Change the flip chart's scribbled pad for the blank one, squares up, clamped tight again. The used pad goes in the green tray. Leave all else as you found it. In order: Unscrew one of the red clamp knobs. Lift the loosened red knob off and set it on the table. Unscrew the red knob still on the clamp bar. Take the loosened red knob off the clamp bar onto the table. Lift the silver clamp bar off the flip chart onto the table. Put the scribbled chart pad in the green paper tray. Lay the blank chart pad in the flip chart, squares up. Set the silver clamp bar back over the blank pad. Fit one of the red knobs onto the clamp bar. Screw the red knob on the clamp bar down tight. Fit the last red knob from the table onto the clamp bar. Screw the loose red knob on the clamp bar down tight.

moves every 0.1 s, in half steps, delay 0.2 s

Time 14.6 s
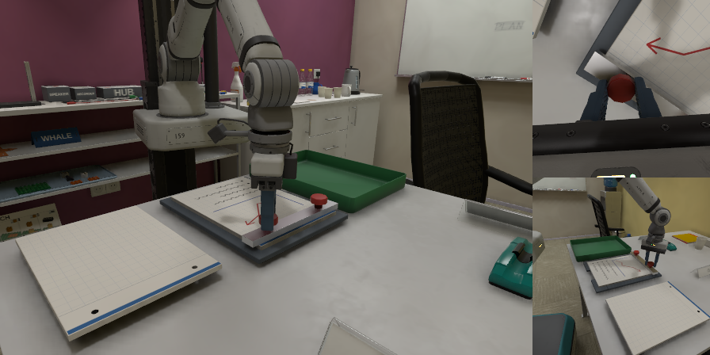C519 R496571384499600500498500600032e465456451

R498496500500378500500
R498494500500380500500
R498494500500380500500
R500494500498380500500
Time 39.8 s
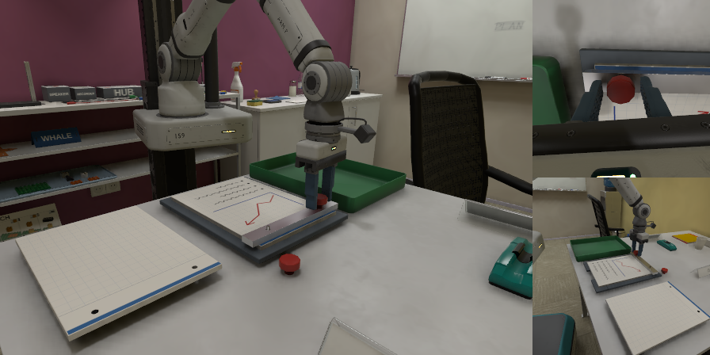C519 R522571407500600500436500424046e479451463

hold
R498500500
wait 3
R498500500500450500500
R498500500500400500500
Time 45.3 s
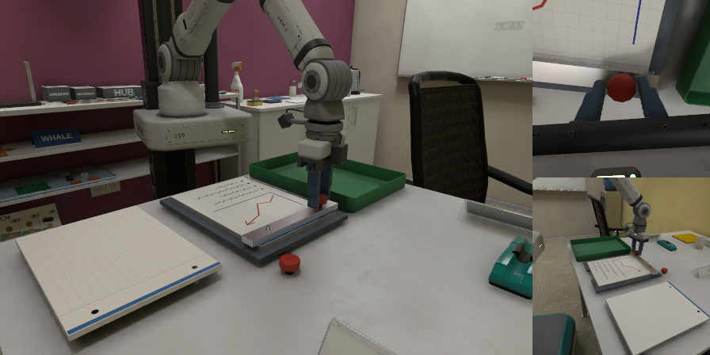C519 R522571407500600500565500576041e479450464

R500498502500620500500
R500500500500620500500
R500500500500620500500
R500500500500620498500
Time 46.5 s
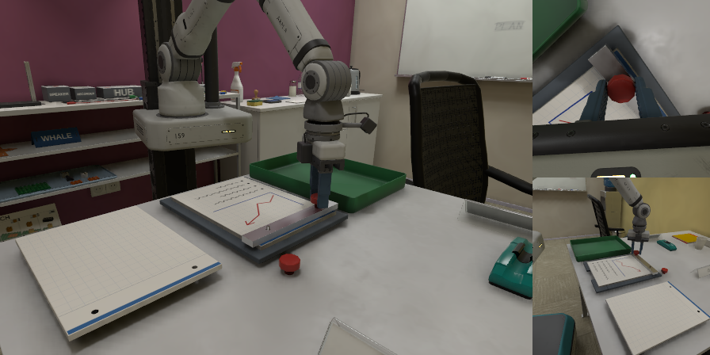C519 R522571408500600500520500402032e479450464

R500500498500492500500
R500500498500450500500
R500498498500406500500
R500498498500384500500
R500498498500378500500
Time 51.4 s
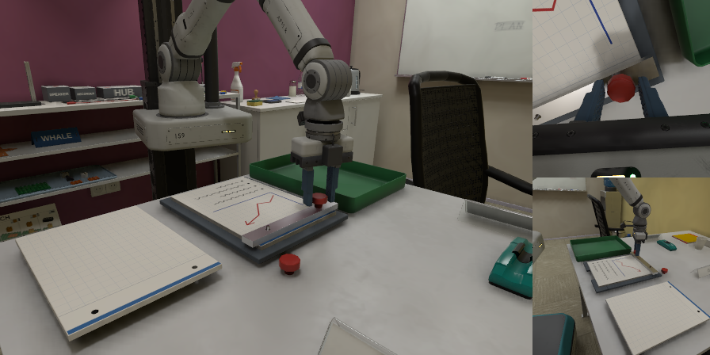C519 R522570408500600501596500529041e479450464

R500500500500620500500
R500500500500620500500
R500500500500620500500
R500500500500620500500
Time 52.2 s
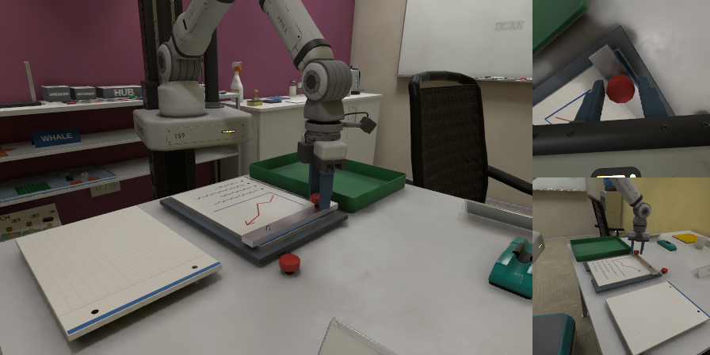C519 R522571407500600500522500402041e479451463

hold
hold
R500498500498472498500
R500498500498426498500
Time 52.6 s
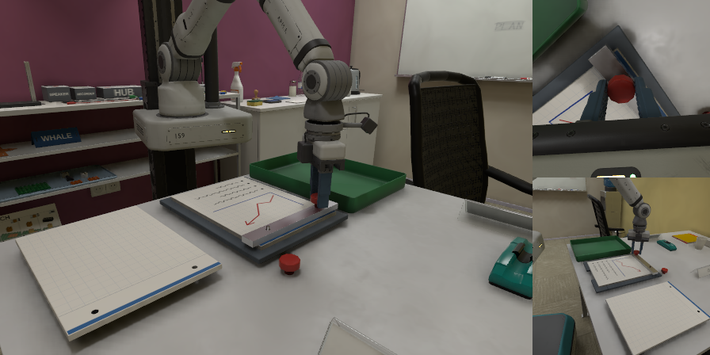C519 R522571408500600500520500402032e479451463

R500498500500392500500
R500498500498380500500
R500498500498380500500
R500498500498380500500
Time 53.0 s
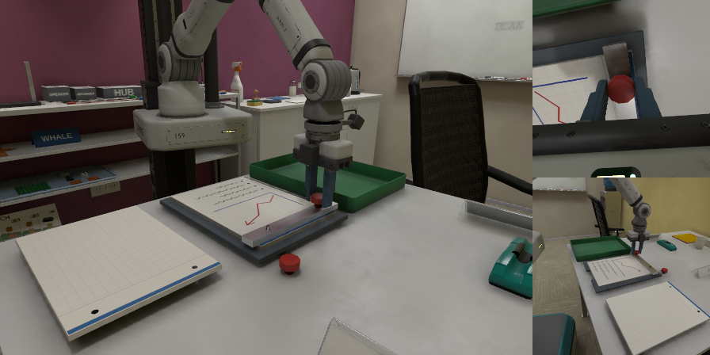C519 R522571408500600501571500430032e479450463

R500498500498380500500
R500496500500380500500
R500496500500380500500
R500496500500380500500
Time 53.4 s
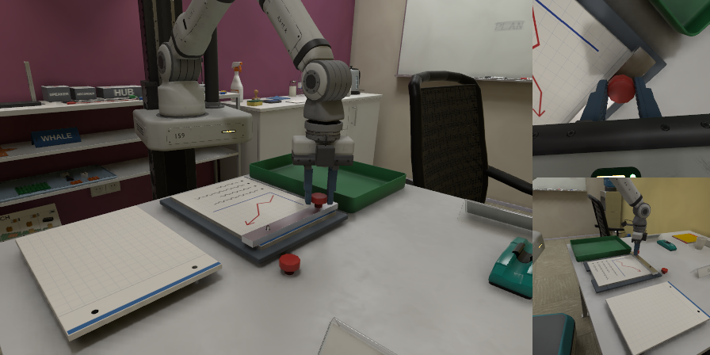C519 R521571408500600500599500511032e479450464

R500496500500378500500
R500496500500378500500
R500496500500380500500
R500496500500380500500
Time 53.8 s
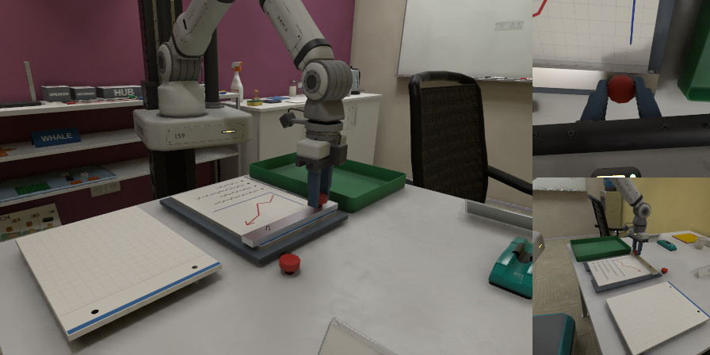C519 R521571408499600501552500585032e479450464

R500496500500380500500
R500496500500380500500
R500494500500380500500
R500494500500380500500
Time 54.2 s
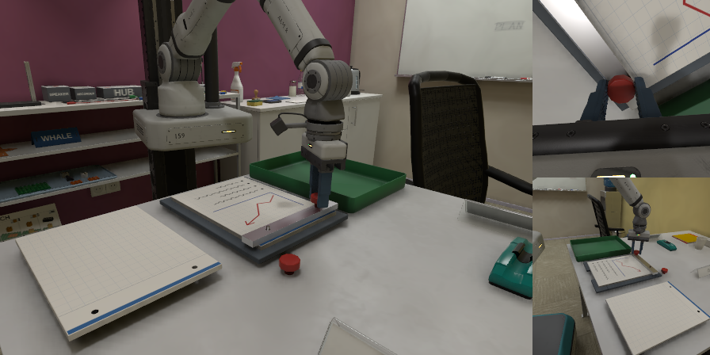C519 R521570408499600500466500594032e479450464

R500494500500380500500
R500494500500378500500
R500494500500378500500
R500494500500380498500
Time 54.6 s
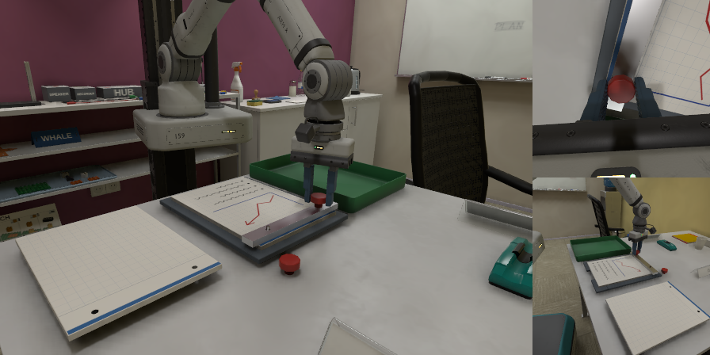C519 R521570407499600500405499532032e479450464

R500494500500408500500
R500494500500454500500
hold
hold
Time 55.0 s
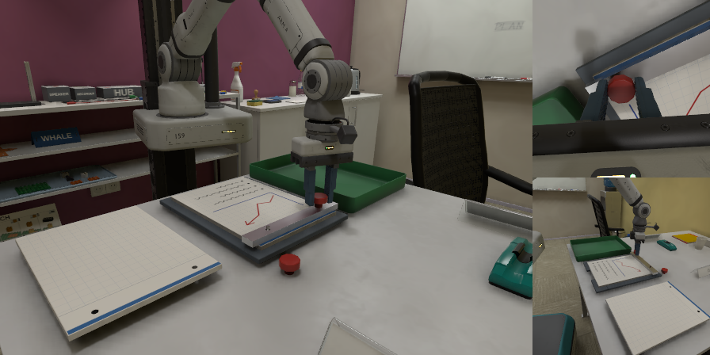C519 R521570407500600500409500459032e479450464

hold
R500494500500500498510
R500494500500500500509
R500496502500500500500
R500502502
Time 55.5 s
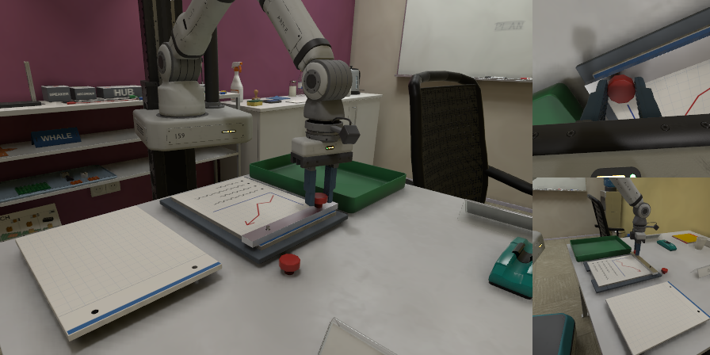C519 R522570407500600500410500457034e479450464

R498502502500528500500
R498500502500576500500
R500500500500608500500
R500500500500618500500
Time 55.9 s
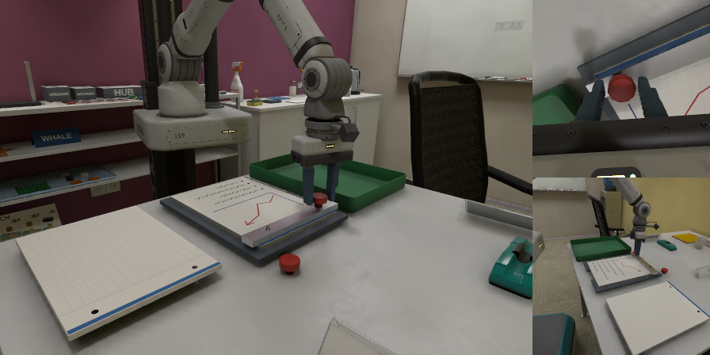C519 R522570407500600500406500465041e479450464

R500500500500620500500
R500500502500620500500
R500500502500620500500
R500500500500620500500
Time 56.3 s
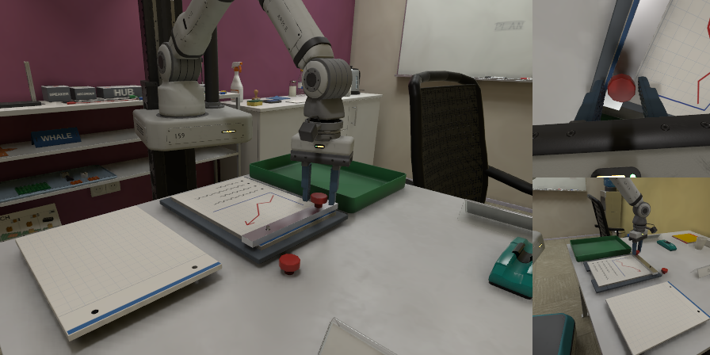C519 R522570407500600500411500547041e479450464

R500500500500620500500
R498500500500620498500
R500500500500620498500
R500500500502620500500
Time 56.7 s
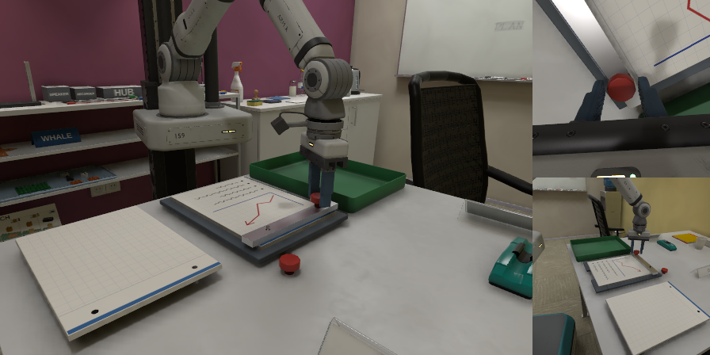C519 R522570407499600500481500598041e479450464

R500500500502620500500
R500500500500620500500
R500500500500620500500
R500500502500620500500
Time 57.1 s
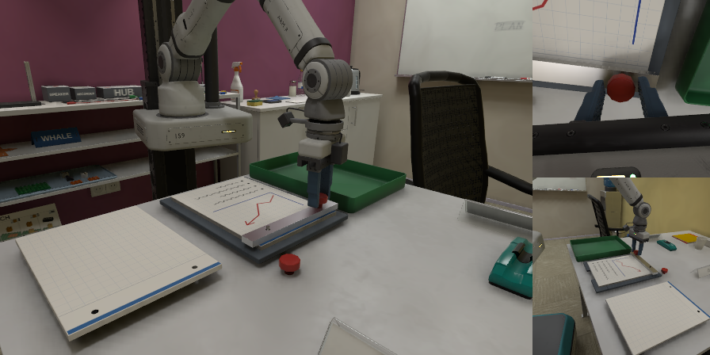C519 R522570407500600500565500576041e479450464

R500500500500622500500
R500498500500622498500
R500500500500620498500
R500500500500620500500
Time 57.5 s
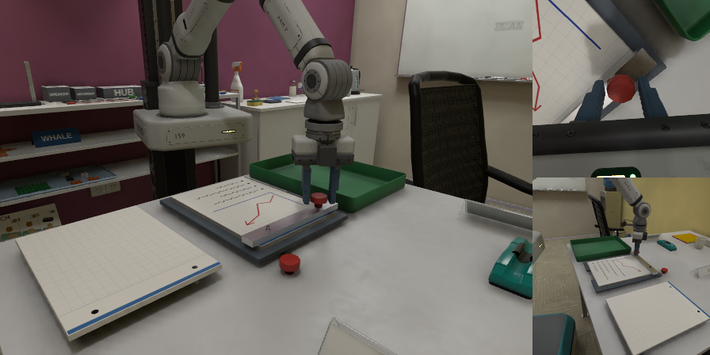C519 R522570407500600500600500496041e479450464

R500500500500620500500
R500500500500620500500
R498500500500594500481
R500500502500546500500
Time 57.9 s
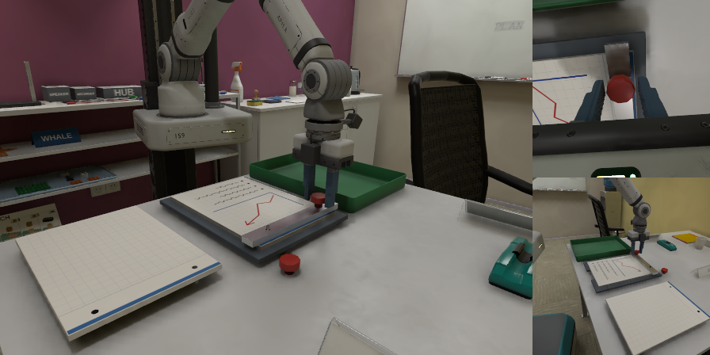C519 R522570407500600500559500419041e479450464

hold
hold
hold
hold
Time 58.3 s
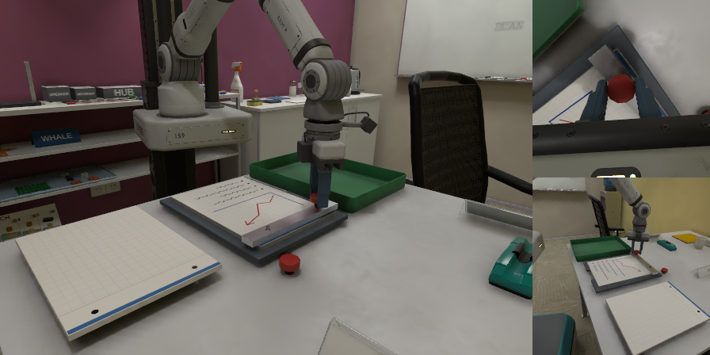C519 R521570407500600500520500402032e479450464

R500498500500472498500
R500498500500424500500
R500498500500392500500
R500498500500382500500
R500498500500380500500
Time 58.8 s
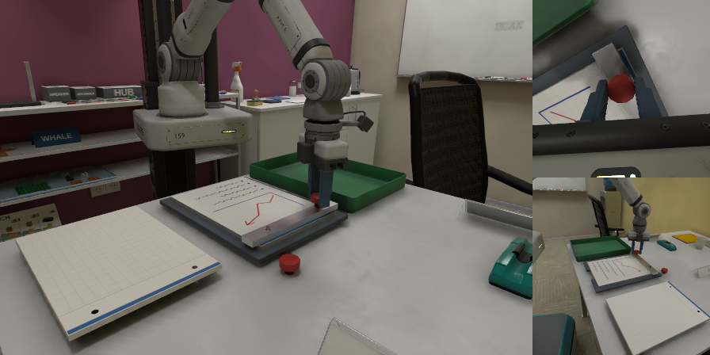C519 R521570407500600500544500410032e479450464

R500498500500380500500
R500496500500380500500
R500496500500378500500
R500496500500378500500
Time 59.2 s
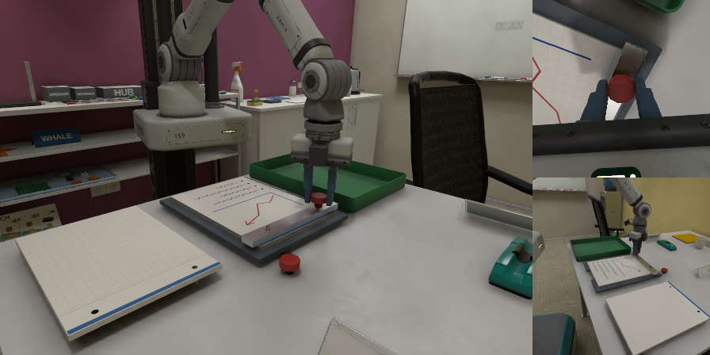C519 R521570407500600501597500478031e479450463

R500496500498380500500
R500496500498380500500
R500496500500380500500
R500496500500380500500
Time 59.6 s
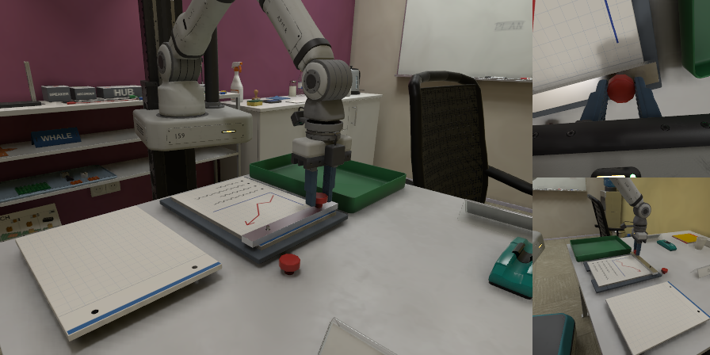C519 R521570407500600501578500563031e479450464

R500496500498380500500
R500496500498380500500
R500494500500378500500
R500494500498378500500
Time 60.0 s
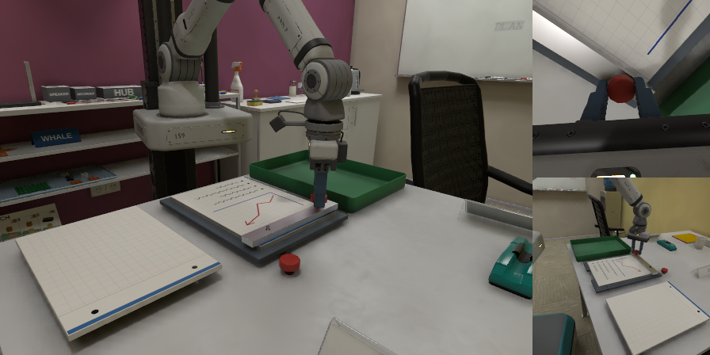C519 R521570407500600500500500600031e479450464

R500494500498380500500
R500494500498380500500
R500494500498380500500
R500494500500380500500
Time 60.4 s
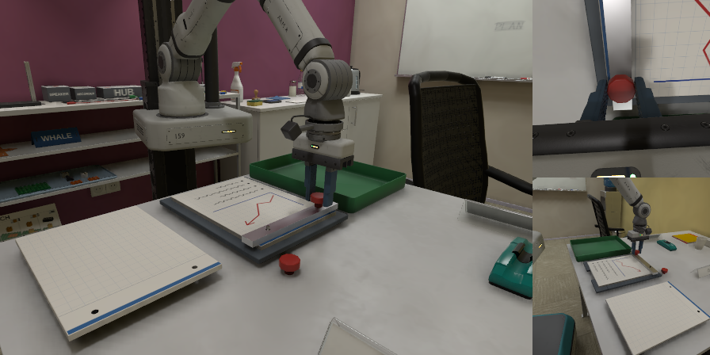C519 R521570407499600500421499562031e479450464

R500494500500380500500
R500494500500406498500
R500494500500454498500
hold
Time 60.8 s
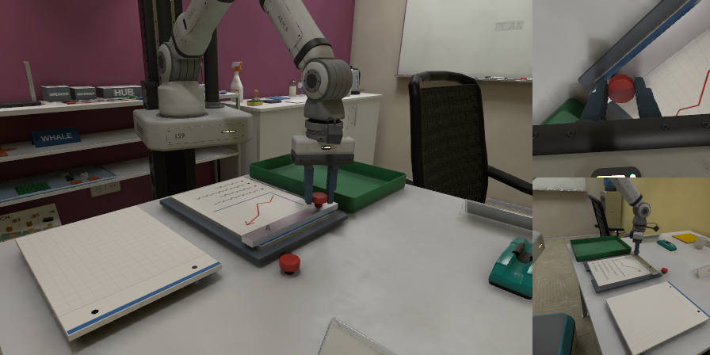C519 R521570408499600500403499477031e479450464

hold
R500494500500500500510
hold
hold
hold
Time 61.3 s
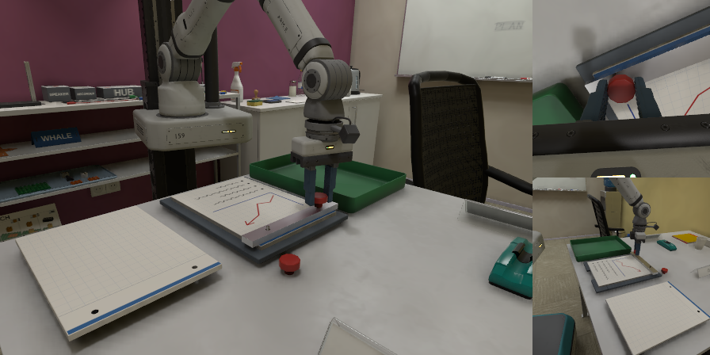C519 R521570407499600500409499458031e479450464

R500500502500508500500
R500502502500546500500
R500502502500588500500
R498500500500608500500
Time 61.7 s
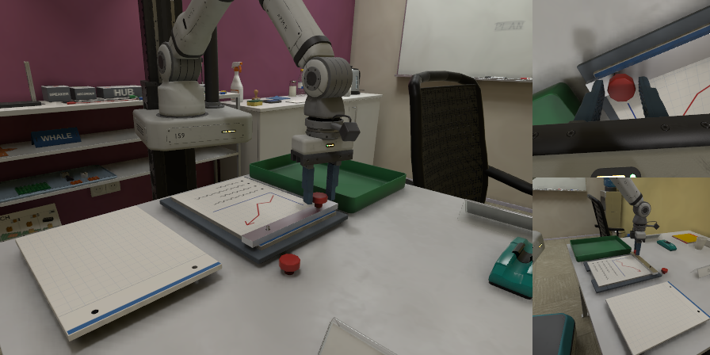C519 R522569407500600500408500460041e479450464

R498500500500612500500
R500500500500614500500
R500500502500614500500
R500500500500612500500
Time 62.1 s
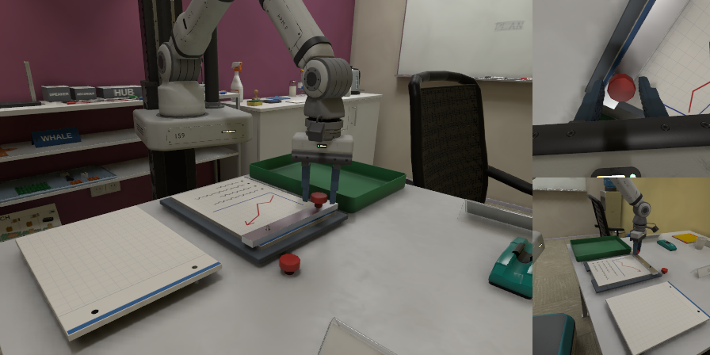C519 R521570407500600500405500531041e479450464

R500500500500612500500
R500500500500612500500
R500500500500612500500
R500500500500612500500
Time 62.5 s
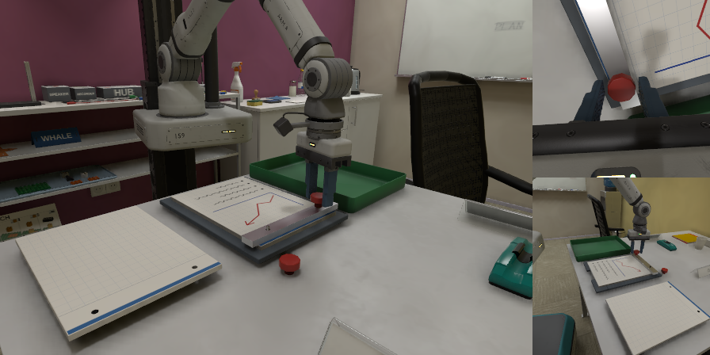C519 R522570407499600500460500592041e479450464

R500500502500614498500
R500500502500614498500
R498500500500612500500
R500500500502612500500
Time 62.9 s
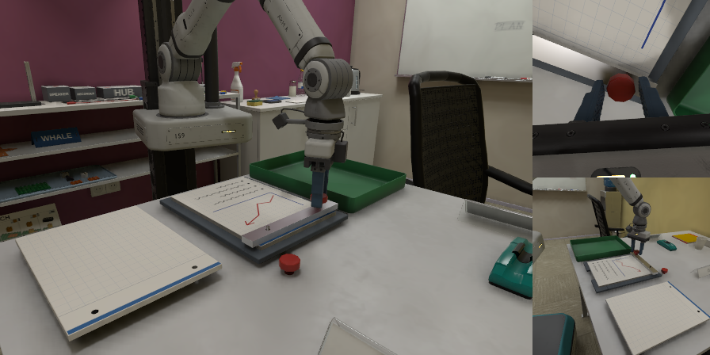C519 R522570407500600500542500591041e479450464

R500500500502612500500
R500500500500612500500
R500500500500614500500
R500498500500614500500
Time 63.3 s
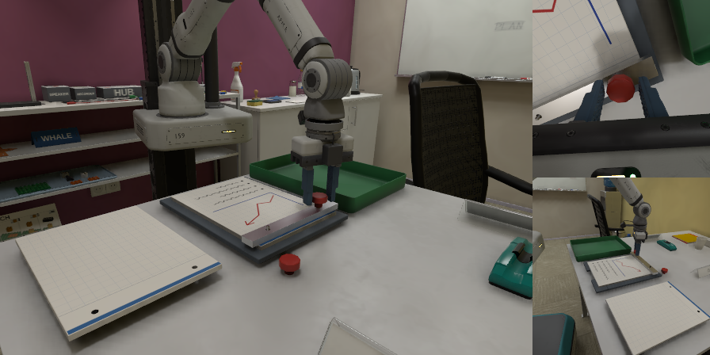C519 R522570407500600501596500529041e479450464

R500498500500612500500
R500500500500612500500
R500500500500612500500
R500500500500612500500
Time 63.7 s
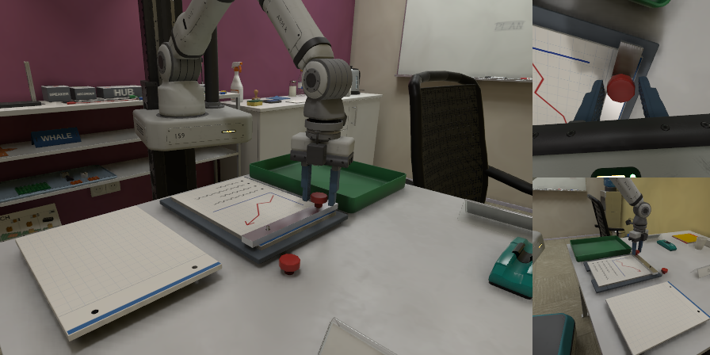C519 R522570407500600500585500448041e479450464

R500500500500606498480
R500500502500566500500
R500500500500524500500
R500500500
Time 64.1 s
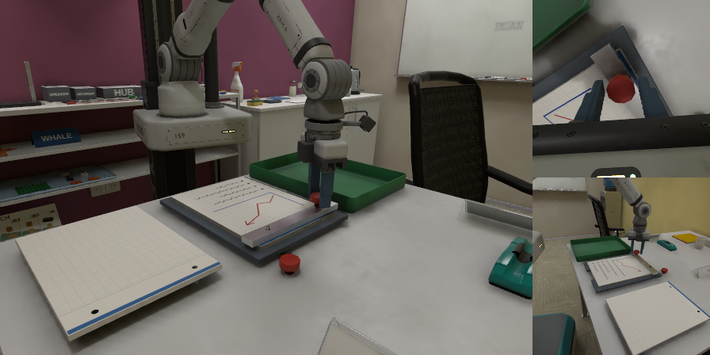C519 R522570407500600500520500402041e479450464

hold
hold
R500500500500492500500
R500500500500452500500
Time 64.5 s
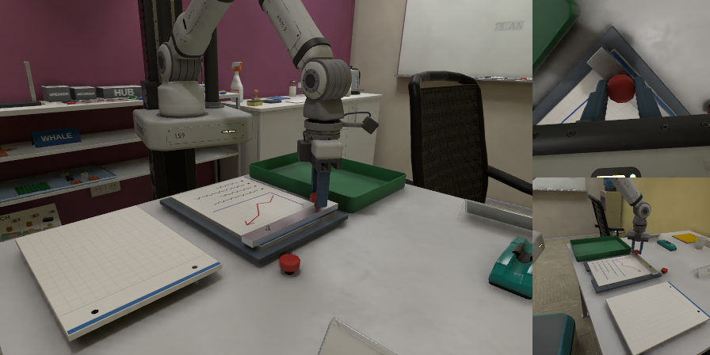C519 R522570407500600500509500400032e479450464

R500500500498410500500
R500498500498392500500
R500498500498388500500
R500498500498386500500
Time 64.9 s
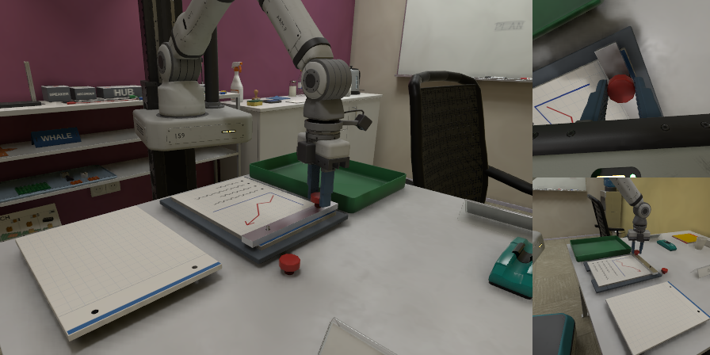C519 R521570407500600500551500414032e479450464

R500498500498388500500
R500498500500388500500
R500498500500386500500
R500498500500386500500
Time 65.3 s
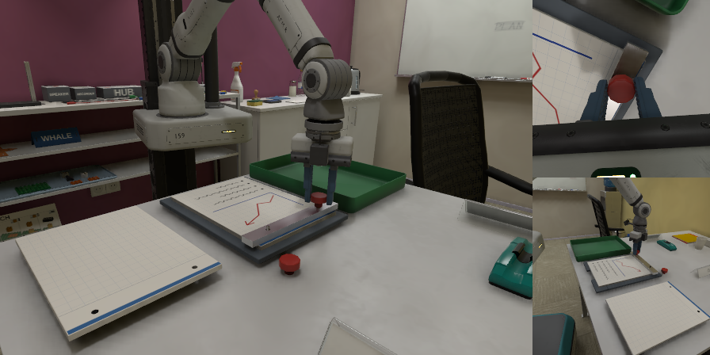C519 R521570407500600500598500481032e479450464

R500498500500388500500
R500498500500388500500
R500496500500388500500
R500496500500388500500
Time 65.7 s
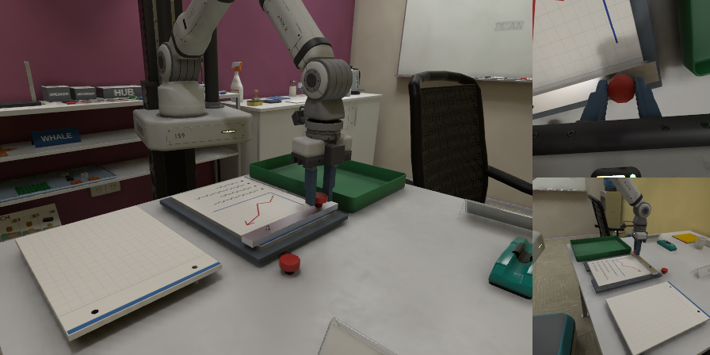C519 R521570407499600500580500561031e479450464

R500496500500386500500
R500496500500386500500
R500496500500388500500
R500496500500388500500
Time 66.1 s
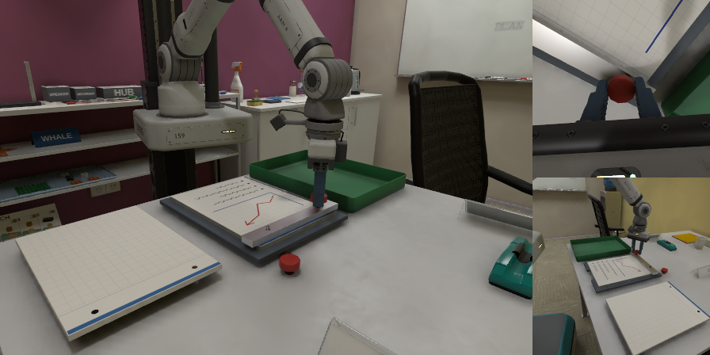C519 R521570407499600500507500600031e479450464

R500496500500386500500
R500496500500386500500
R500496500500388500500
R500496500500388500500
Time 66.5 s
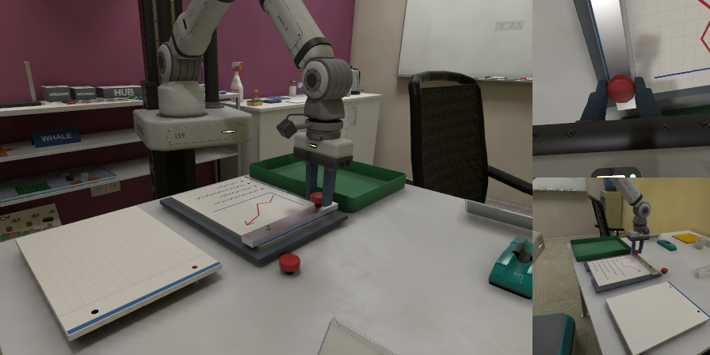C519 R521570407499600500430500572031e479450464

R500494500500388500500
R500494500500388500500
R500496502500394500500
R500502502500434500500
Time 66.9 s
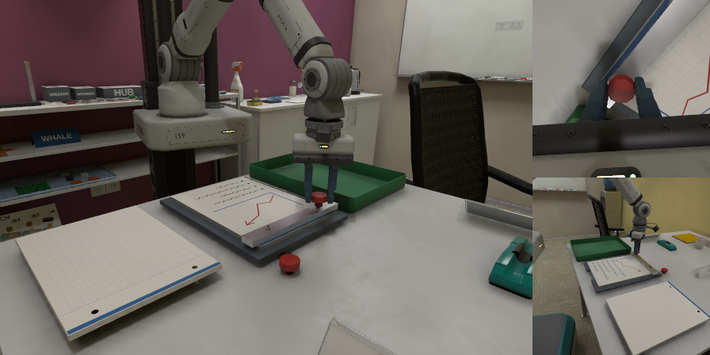C519 R522569407500600500400500496031e479450464

R500502502500476500500
hold
hold
R504480496500516500500
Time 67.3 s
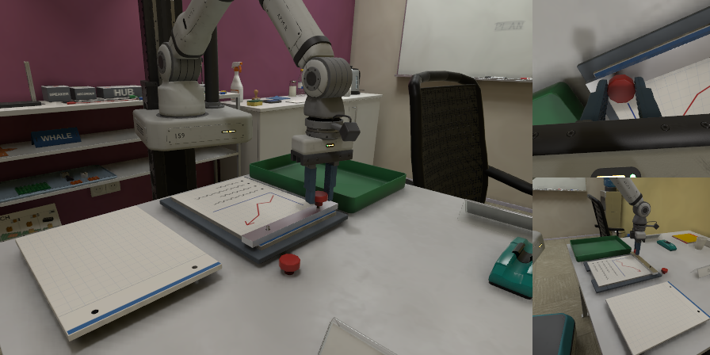C519 R522569407500600500410500457031e479450464

R509462493500538500500
R517464485500566500500
R526478478500588500500
R534490474500598500500
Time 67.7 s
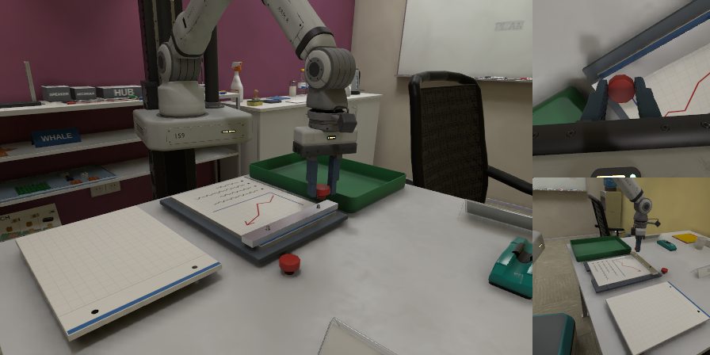C519 R523564406500600500403500476031e478448465

R536496472500602500500
R538498471500602500500
R538500469500602498500
R538500469500602498500
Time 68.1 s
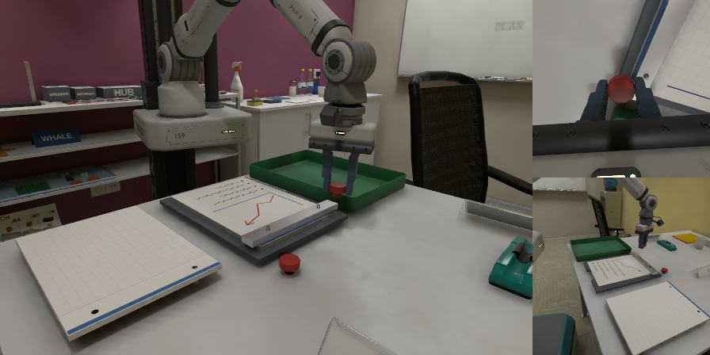C519 R530562401499600500412499547031e481453463

R538500469500602500500
R538502471500602500500
R536508470500602500500
R530520474500602500500
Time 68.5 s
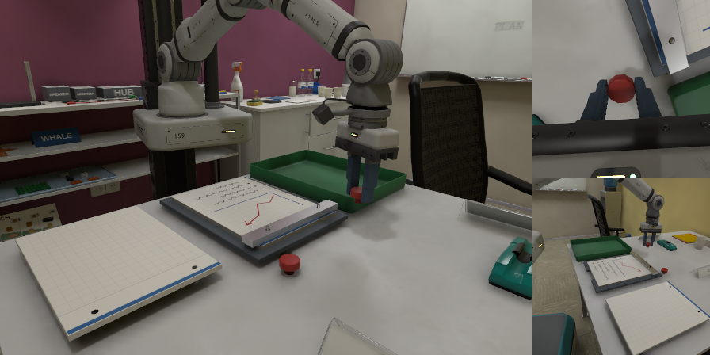C519 R539563394499600500469500595031e485463460

R523532482500602500500
R513538491500602500500
R504540496500596498500
R502544498498566498500
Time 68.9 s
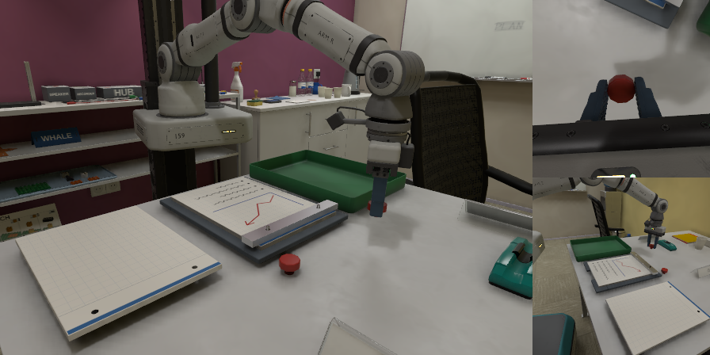C519 R545568389499600501543500590031e489476457

R500546500500534500500
R500536500500514500500
R500524500
R500512500
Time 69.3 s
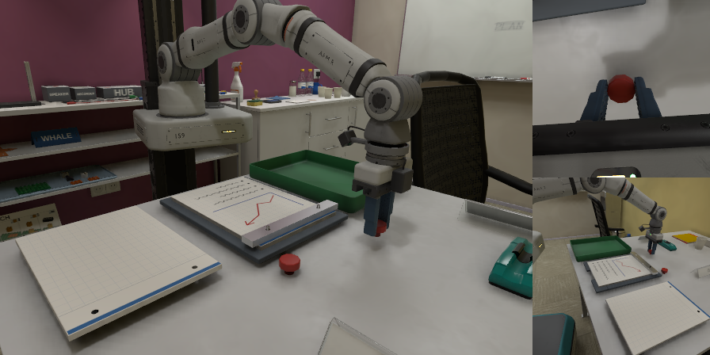C519 R545577389500600501577500564031e490482455

R500508500
hold
hold
hold
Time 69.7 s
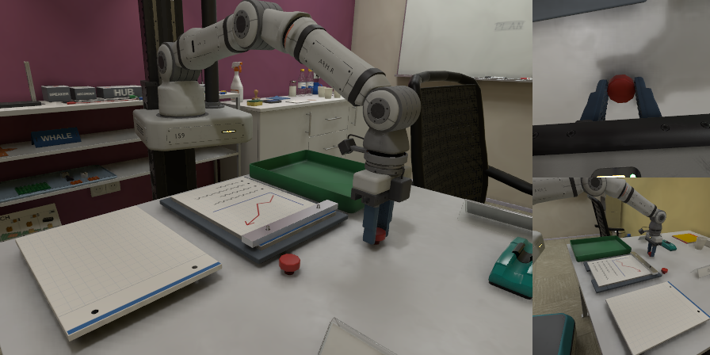C519 R545580389500600500577500564031e491485455

R500500500500500500514
hold
hold
hold
R498482502
